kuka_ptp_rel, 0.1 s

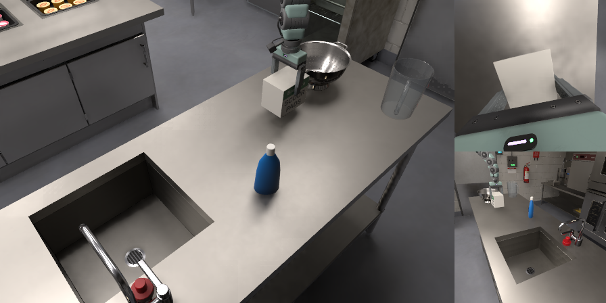R joints 0 34 -33 -11 15 -18 53, 518 392 1044, 0 0 -100, 6 -100 0, 99. Torso joints 525. Base. Camera 1370 1118 1822, -44 -55 -72, -78 63 0

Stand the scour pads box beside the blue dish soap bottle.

GRIP(94.9)
SET_base({forward 8.4, left 14.8, turn_left -0.05})
